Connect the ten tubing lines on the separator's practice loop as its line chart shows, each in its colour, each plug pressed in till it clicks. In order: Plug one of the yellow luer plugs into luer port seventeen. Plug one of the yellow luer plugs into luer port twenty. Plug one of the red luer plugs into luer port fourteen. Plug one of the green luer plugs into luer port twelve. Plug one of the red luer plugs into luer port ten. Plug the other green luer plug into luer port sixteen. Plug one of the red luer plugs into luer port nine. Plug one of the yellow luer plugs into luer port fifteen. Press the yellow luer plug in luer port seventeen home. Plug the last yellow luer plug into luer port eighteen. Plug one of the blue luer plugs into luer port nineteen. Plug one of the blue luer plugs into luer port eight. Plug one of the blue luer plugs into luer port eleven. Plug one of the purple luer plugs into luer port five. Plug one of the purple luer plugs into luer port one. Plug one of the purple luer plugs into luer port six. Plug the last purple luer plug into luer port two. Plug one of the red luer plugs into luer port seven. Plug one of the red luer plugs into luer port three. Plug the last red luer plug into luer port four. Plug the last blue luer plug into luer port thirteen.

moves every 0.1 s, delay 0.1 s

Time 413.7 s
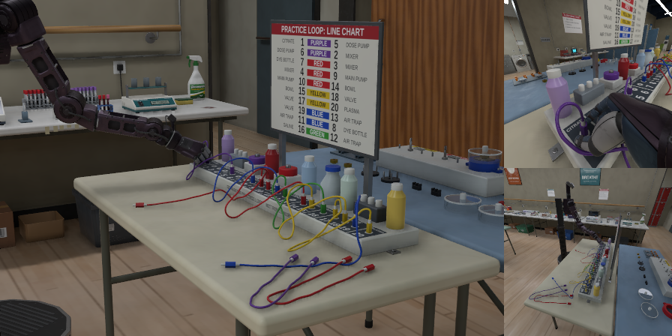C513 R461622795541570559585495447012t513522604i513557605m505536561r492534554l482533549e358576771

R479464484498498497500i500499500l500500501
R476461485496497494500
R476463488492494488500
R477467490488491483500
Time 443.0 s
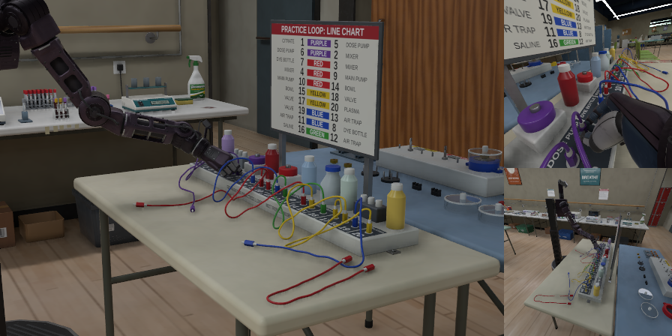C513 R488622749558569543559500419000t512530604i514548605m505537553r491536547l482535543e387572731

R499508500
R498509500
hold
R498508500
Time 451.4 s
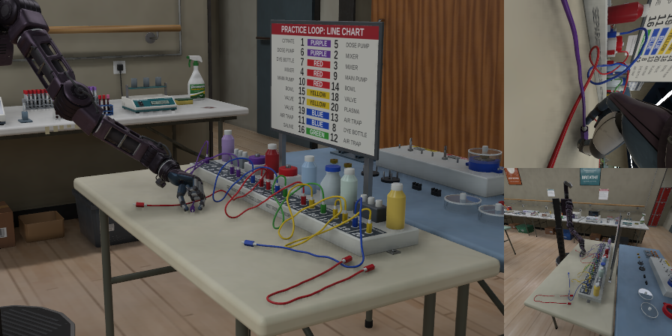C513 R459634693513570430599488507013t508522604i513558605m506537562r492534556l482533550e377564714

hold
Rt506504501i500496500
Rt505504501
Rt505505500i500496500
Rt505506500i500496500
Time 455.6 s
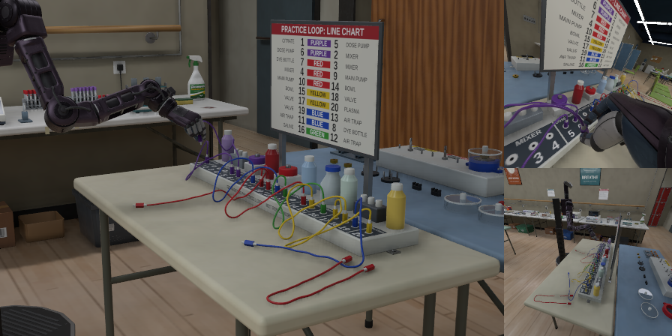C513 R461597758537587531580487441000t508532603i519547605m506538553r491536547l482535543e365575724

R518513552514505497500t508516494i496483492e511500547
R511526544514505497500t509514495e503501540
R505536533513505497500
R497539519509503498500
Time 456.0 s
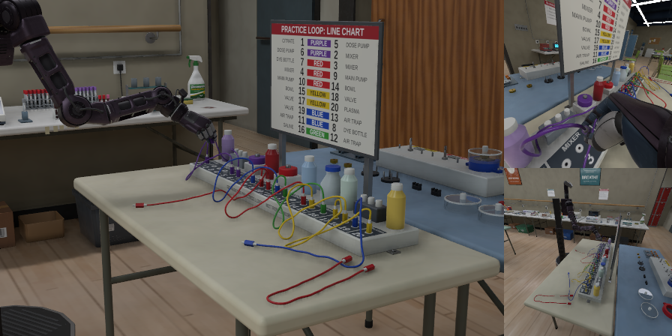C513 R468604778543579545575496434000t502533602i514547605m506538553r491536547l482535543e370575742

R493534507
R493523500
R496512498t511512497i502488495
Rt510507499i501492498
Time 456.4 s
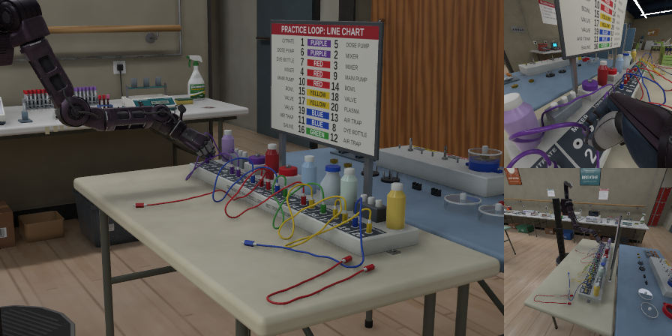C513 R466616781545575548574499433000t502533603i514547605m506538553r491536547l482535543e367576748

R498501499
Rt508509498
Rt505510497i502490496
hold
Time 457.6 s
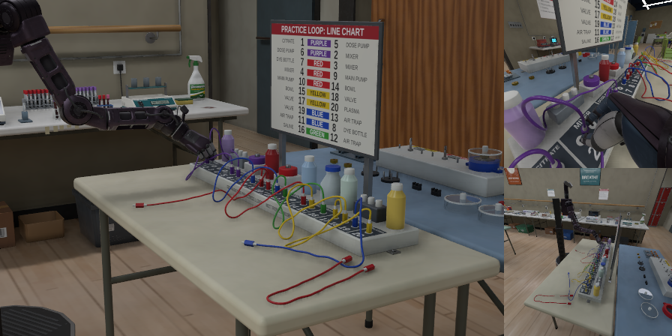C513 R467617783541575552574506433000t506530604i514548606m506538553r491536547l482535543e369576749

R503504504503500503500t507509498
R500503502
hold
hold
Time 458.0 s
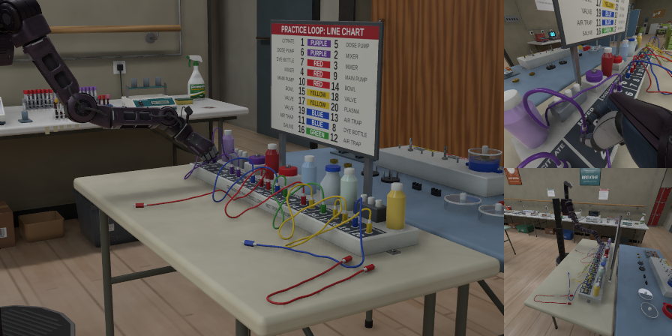C513 R468619784538574555574511433001t508530604i514548606m506538553r491536547l482535543e372574750

hold
hold
hold
hold
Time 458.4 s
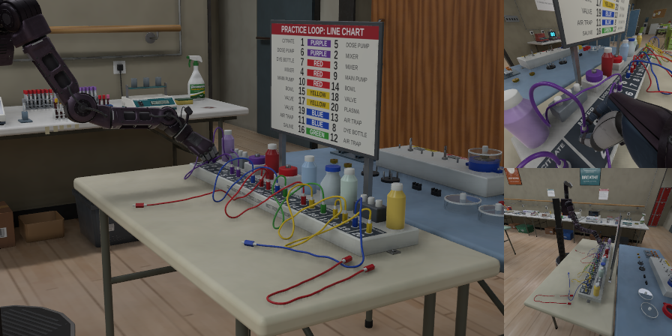C513 R468619784538574555574511433001t508529604i514548606m506538553r491536547l482535543e372574750

R500499500498500504500t505513496i501488496
R500499500497500508500t505514496i501487495
R500499500497500507500i502487495
hold
hold
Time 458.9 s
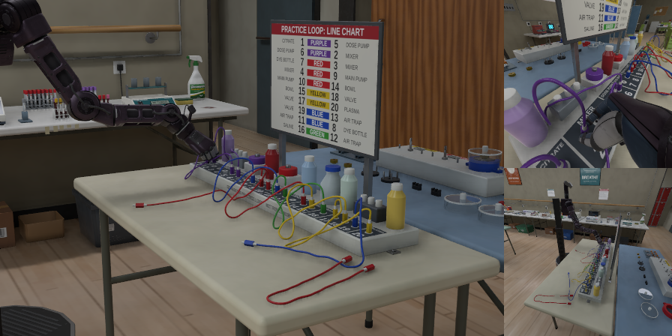C513 R468619784533578553573515433001t508529605i513548606m506538553r491536547l482535543e374572751

R499499500500500500500
hold
hold
hold
R499499501497500497500
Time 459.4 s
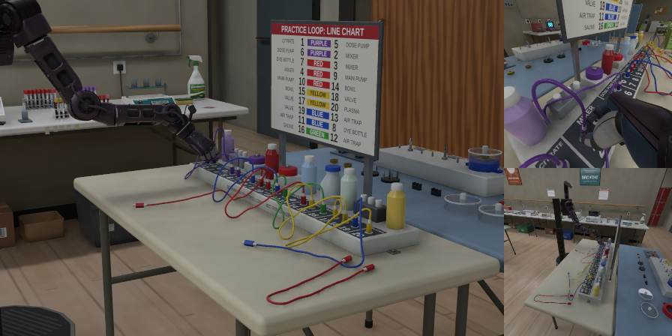C513 R468620784532579552573515433001t508530605i514548606m506538553r491536547l482535543e374572751

R499499502495500495500
R498500502495500496500
R498502501
R499503500
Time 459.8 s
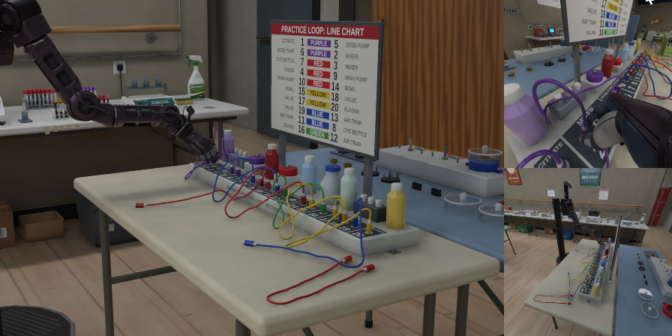C513 R468620784536580548573508432001t508530605i514548606m506538553r491536547l482535543e373573752

R499504500
R499504500
R499505500t505516495i502485495
R499506500t505518493i502483493
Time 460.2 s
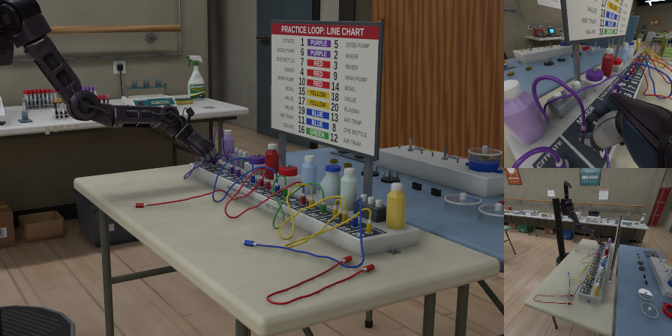C513 R468621784536580548573508432001t509529605i514548606m506538553r491536547l482535543e374573752

R499506501t506521492i503480491
R499507501t506524490i504478489
R500507501t506527489i505476488
R499507500t506529487i505474486
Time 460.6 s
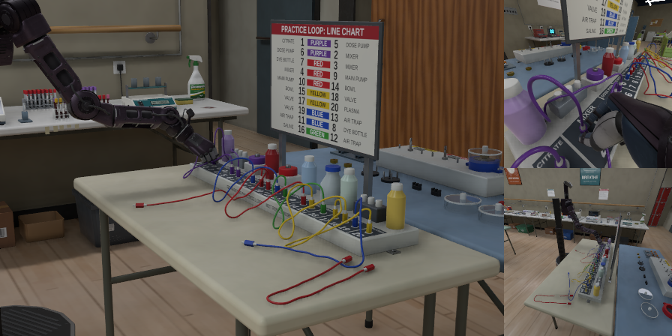C513 R469621785536580548573508432001t510529605i513547605m506538553r491536547l482535543e374572753

R499508499
R498509499
R497509499
R497509500
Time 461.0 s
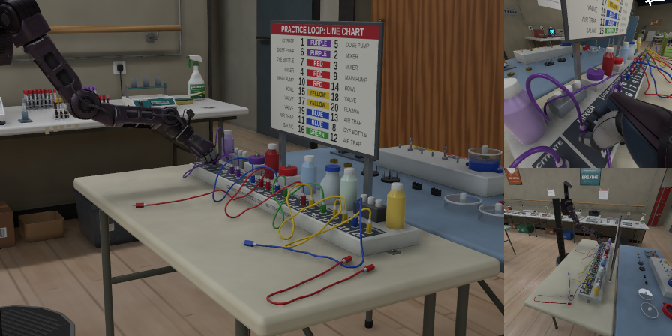C513 R469622785537579549573508432001t510529605i514546605m506538553r491536547l482535543e374572753

R497510501
R498510501
hold
R499510500
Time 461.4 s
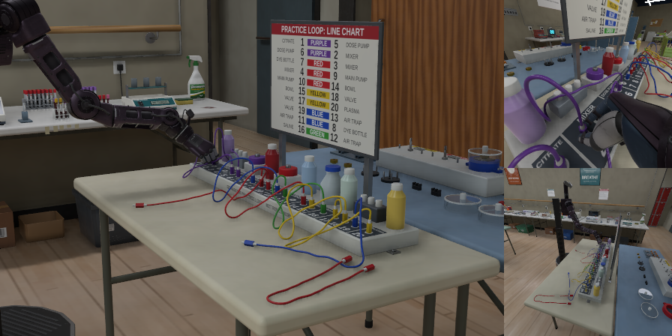C513 R468622785537579549573507432000t510529605i515546605m506538553r491536547l482535543e374572753

hold
R498510500
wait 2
R498507500500500501500t506532485i505472484
R498505500501500501500t506533484i505471483
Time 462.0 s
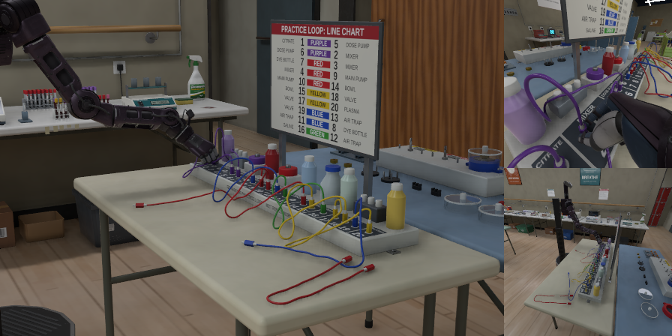C513 R469622785537579549573507432001t510529605i515546605m506538553r491536547l482535543e374572753

R498504499504500500500
R497504498507500499500
R497505498508500498500
R497506497508500497500
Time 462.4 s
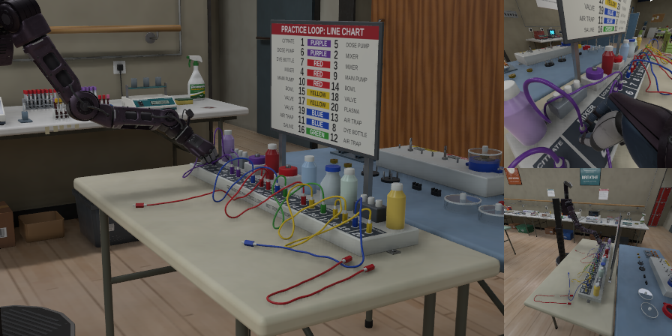C513 R468622784538576553573510433000t508529605i514546605m506538553r491536547l482535543e373573751

R498507498506500498500
R498508498
R499510499
R499511499
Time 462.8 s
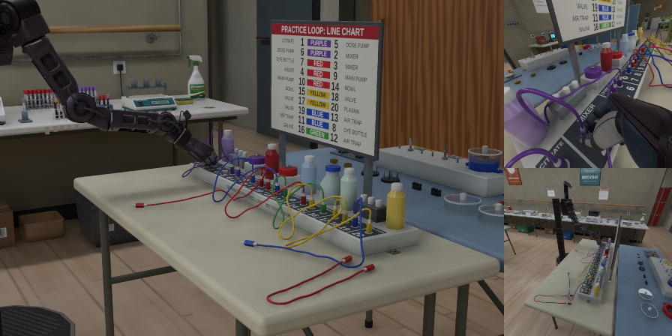C513 R468622784540570559574514434000t507529605i515545605m506538553r491536547l482535543e372574750

hold
R499511500
hold
hold
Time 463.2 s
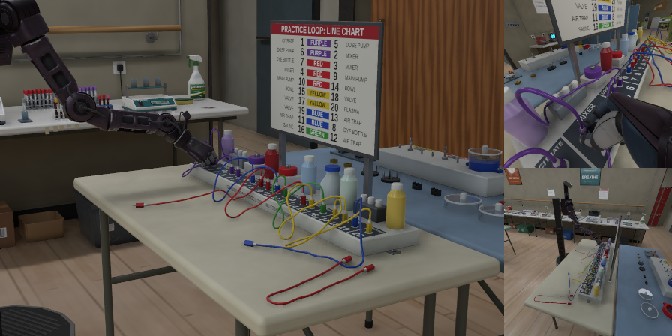C513 R468622784540569560574514434000t508528605i515544605m506538553r491536547l482535543e372574750

hold
R499509500
hold
R499508500497501502500
R500507499496501503500
R500507500496500503500
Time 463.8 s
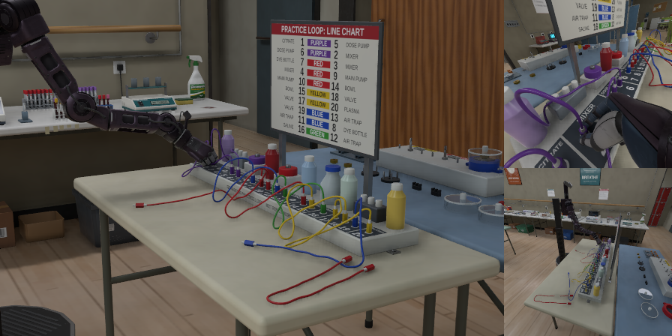C513 R468622784540571558573513433000t507528605i515544605m506538553r491536547l482535543e372574750

R501508499496500503500
hold
R501509499497500502500
hold
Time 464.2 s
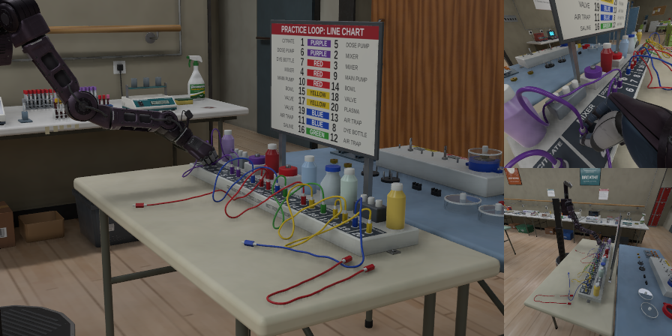C513 R469622784538573556573513433001t507528605i515543605m506538553r491536547l482535543e373573751

R501510499
R500510499
R500510499t510536483
hold
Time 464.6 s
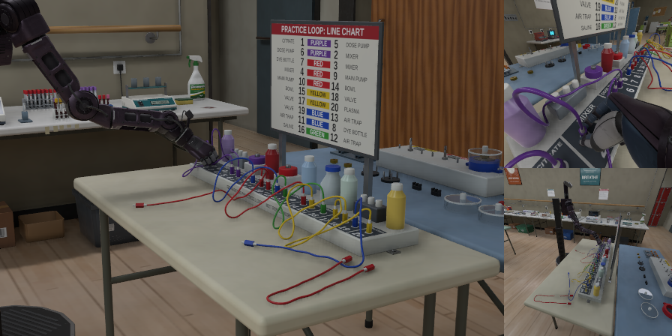C513 R469622784538574556573512433001t507527605i515542604m506538553r491536547l482535543e374573751

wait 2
R499508499
R498507500
R498506500e500501497
R498505501
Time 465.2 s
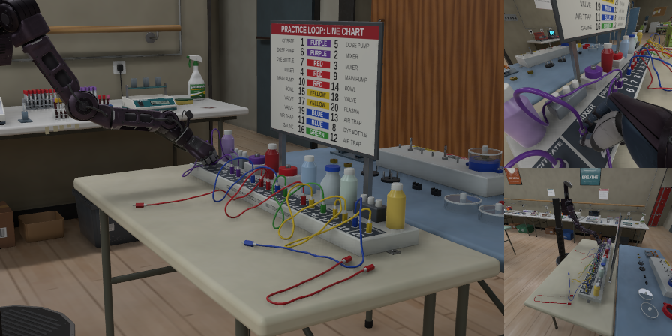C513 R469622784538574555573512433001t507527605i515543604m506538553r491536547l482535543e373573751

hold
R498505500
R498505500
hold
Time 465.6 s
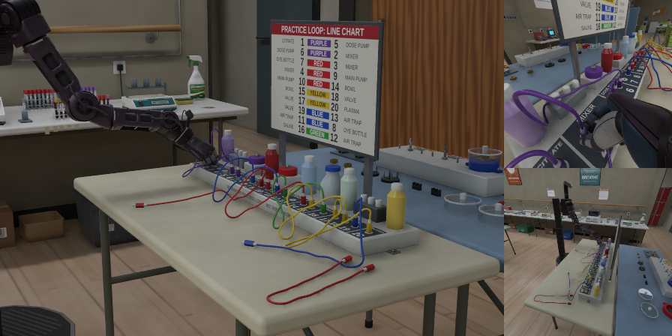C513 R469622784538574555573512433001t506527605i515543604m506538553r491536547l482535543e374573750

hold
R498504500499500501500t510532486i504478487m500500501
R497504501t508518494i501491495m500499504r500500502l500500502
R497503501t507501499i499508500m500500505r501497505l501497504
R497502501t506495500i498513501m499499507r500499504l501498506
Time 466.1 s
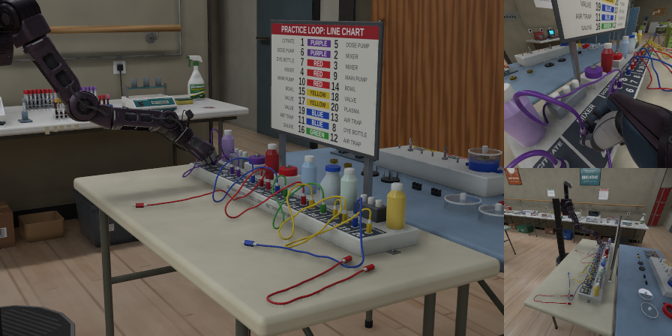C513 R469622784538575555573513433001t506527605i514543604m506538554r491536548l481535543e373573750

Rt506494500i498513501m500498504
R498499502t503494500m500499503r500500502l500500503
R498498501t501497500i500502500m500500502r500500502
Rt500499500r500500502
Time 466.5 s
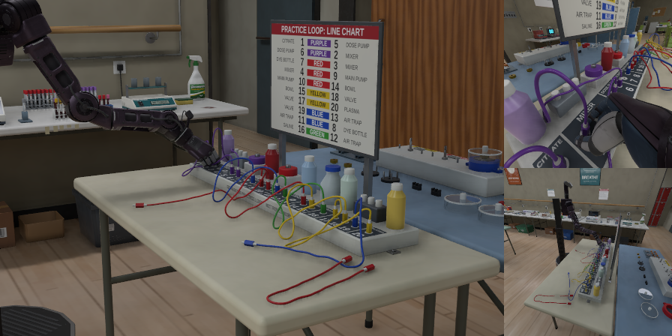C513 R468623784537575555573513433012t513522605i512558605m506536561r491534552l482533549e373573750

Rt499500500r500500502
hold
hold
R499498500498498498500t500501500r500500501
R499497500497495497500
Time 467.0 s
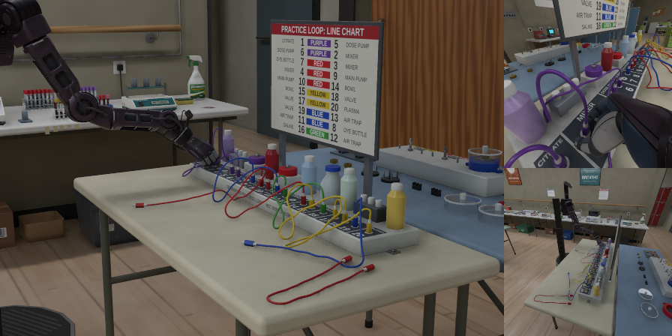C513 R468622784537575554573512433013t513521604i513557605m505536562r492534555l482533550e373574750

R500496499495492495500
R500495499494490494500
R499496499494491494500
R499496499496493495500
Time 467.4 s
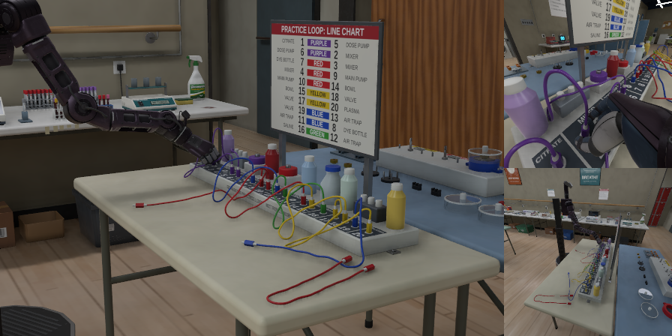C513 R468621784536577553581503441012t513522604i513557605m505536562r492534555l482533550e372574747

hold
hold
R499499501
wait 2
Rt500505500i500495500
hold
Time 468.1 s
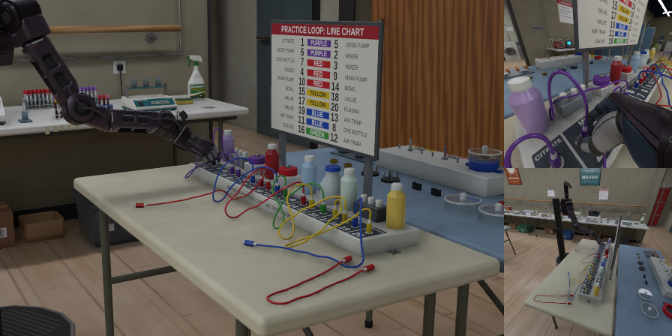C513 R468620784537577553583499444012t513522604i513557605m505536562r492534555l482533550e372574745

Ri500495500
Rt500504500i500495500
Rt500504500i501495500
Rt500504500i501495500
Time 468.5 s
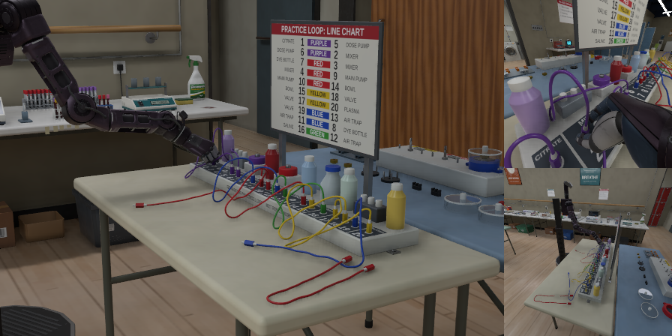C513 R468620784537577553583499444004t513527605i513551605m505536562r492534555l482533550e372574745

Rt500504499i501495499
Rt501512496i502487496m500500499r500500498l500500499
Rt502519493i503480492m500500497l501500498
Rt502521492i503479491r500500497
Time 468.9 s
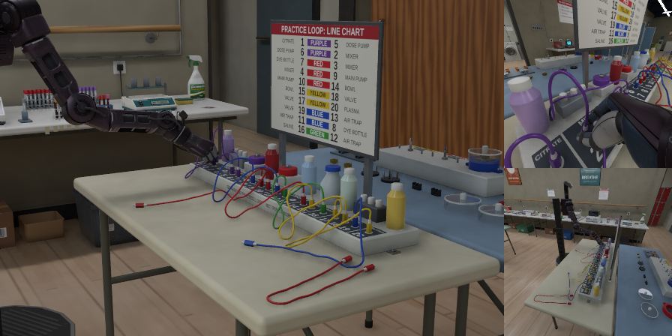C513 R468620784537577553583499444001t513529605i514549606m505536562r492534555l482533550e372574745

Rm500500497l501500498
Rt502517494i501484493m500500497r500500498l500500498
Rt501511496i500491496r500500498l500500498
Rt501505498i498497498m500500497r500500498l500500498
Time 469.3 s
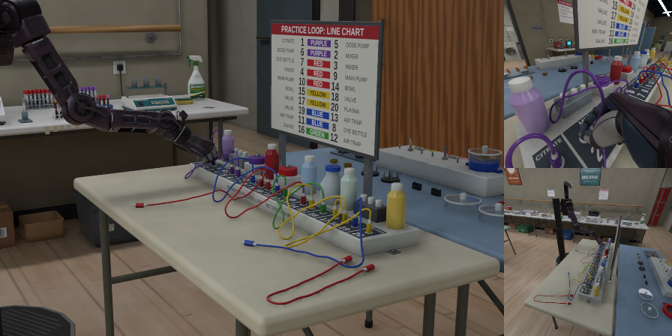C513 R468620784537577553583499444000t513535603i517541604m505537558r492534552l483533547e372574745

Rt500501501i497501501m500500505r500500504l500500504
hold
Rt500503501i500499501
Rt500505500i500502500
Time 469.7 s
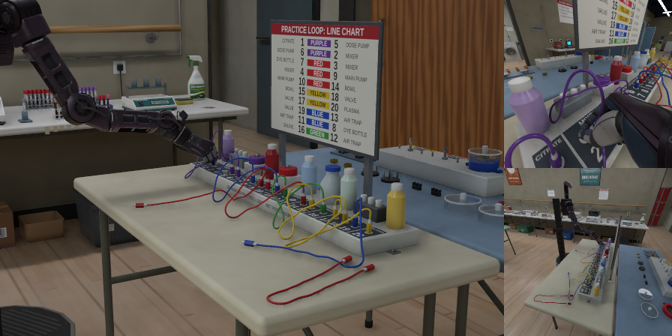C513 R468620784537577553583499444000t513534605i514544605m505536560r492534554l482533549e372574745

Rt500506500
Rt500509497i501489497l500500499
Rt501516494i503482493m500500498r500500498l500500498
Rt502524490i505475488m500500497
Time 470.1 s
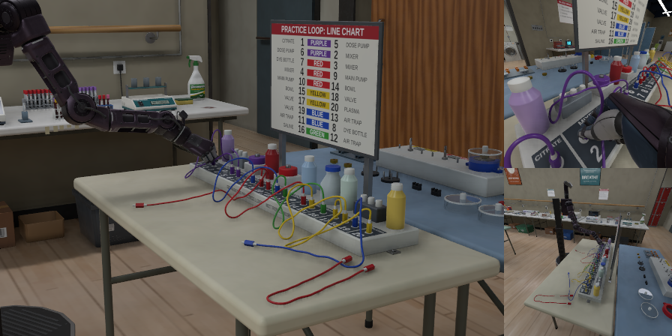C513 R468620784537577553583499444000t513536606i514545606m505536561r492534555l482533550e372574745

Rr500500497l501500498
Rm500500497l501501498
Rr500500498
Rm500500497r500500498l500500498
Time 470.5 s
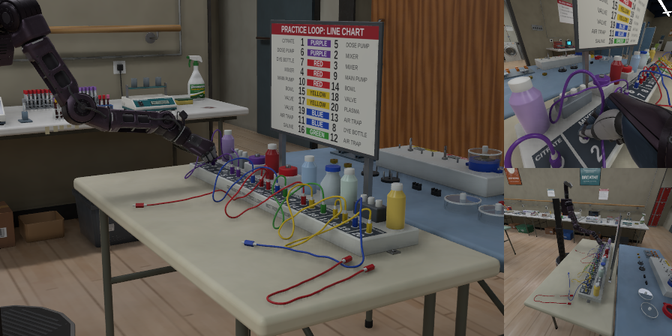C513 R468620784537577553583499444000t513536605i514543606m505536558r492534552l482533547e372574745

Rr500500498l500500498
Rm500500497r500500498
Rr500500498l500500498
Rt502523490i504478489
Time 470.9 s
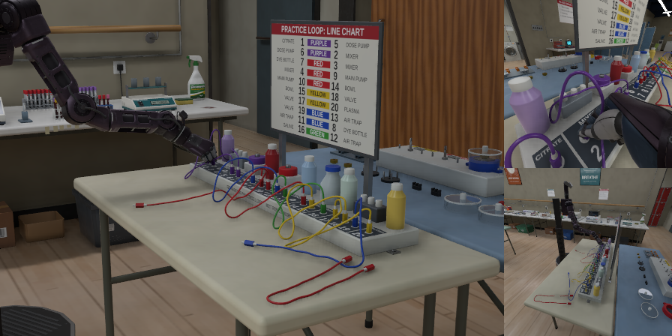C513 R468620784537577553583499444000t513536605i514543605m505537556r492534550l482534545e372574745

Rt501515494i503486494m500500501r500500501l501500500
Rt500499498i500502499m500500505l501499502
Rt500489499i499512500m500500505r500500505l500500504
Rt499487499i498514499m500500506l500500503
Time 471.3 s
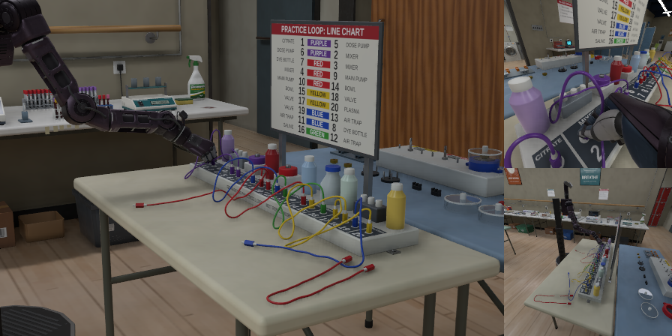C513 R468620784537577553583499444000t513535605i514544605m505536556r492534550l483533545e372574745

Ri499513500m500500503l500499502
Ri499506500m500500503r500500502l500499502
Ri500501500
Rm500500502r500500502
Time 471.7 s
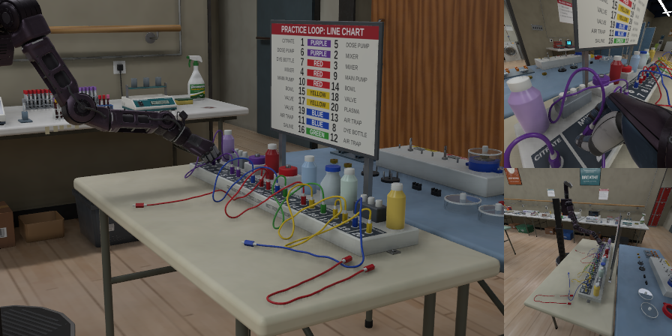C513 R468620784537577553583499444011t512523604i513558605m505536562r492533554l482532548e372574745

Ri500498500
Rr499501501l500501501
Rm499501500
hold
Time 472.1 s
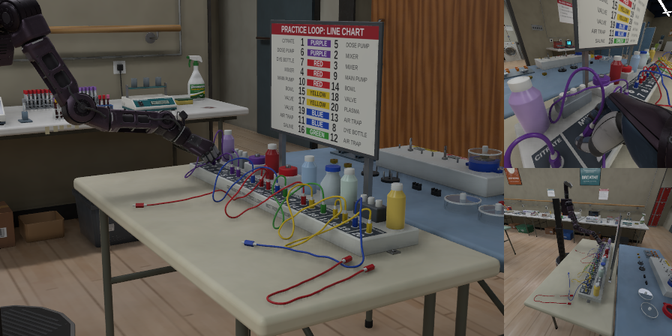C513 R468620784537577553583499444011t512522604i513557605m505536564r492533556l482532550e372574745

hold
Rm500500499
hold
hold
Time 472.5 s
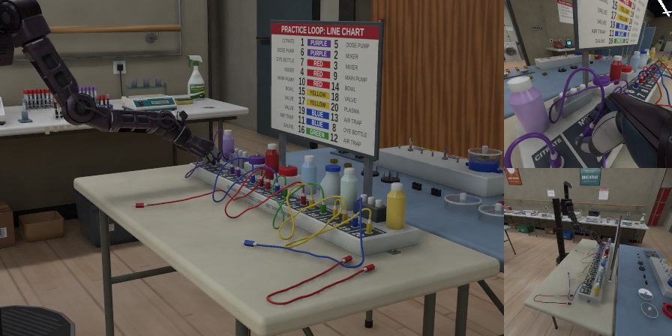C513 R468620784537577553583499444012t512522604i513556605m505537563r491534556l482533550e372574745

hold
hold
hold
Rm501500500r501500499
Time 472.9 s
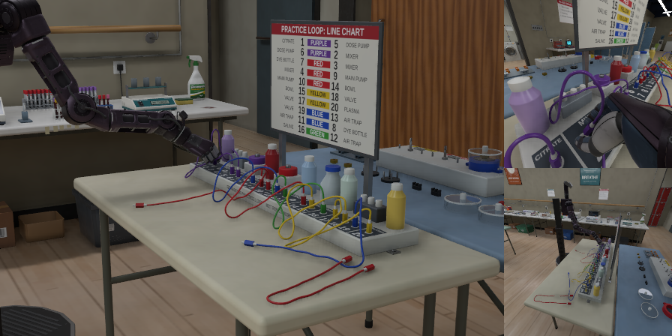C513 R468620784537577553583499444011t512522604i513556605m505537562r491534556l482533550e372574745

hold
R499499500499499500500
R500499499497498500500m500499500r500499500
R500499498494497501500
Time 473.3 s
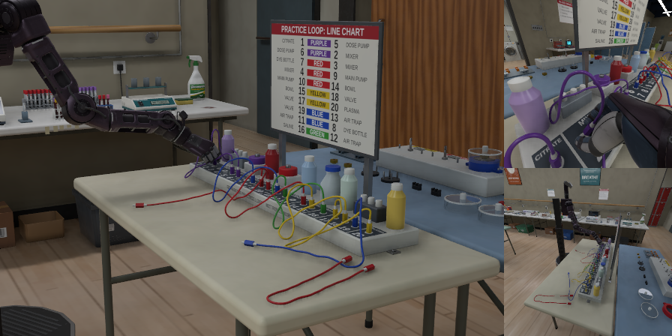C513 R468620784536577553583499445011t512522604i513556605m506537562r492534555l482533550e372574745

R500498498492496502500
R500497499490496503500
R500498499489495503500
R500498499489495502500
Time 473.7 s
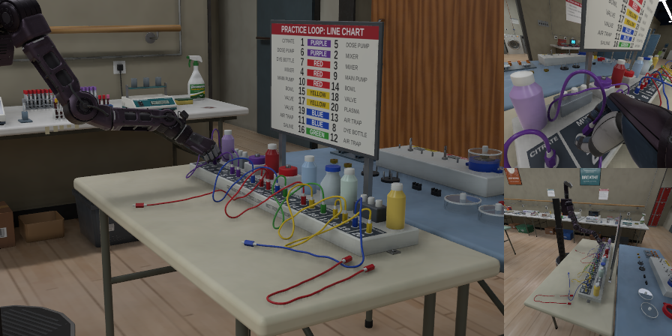C513 R468620783532583546586495449011t512522604i513556605m506536562r492533555l482533550e374573744

R500498499489495502500m499501500r500501500
R499498499491496502500
R499498499493496502500
hold
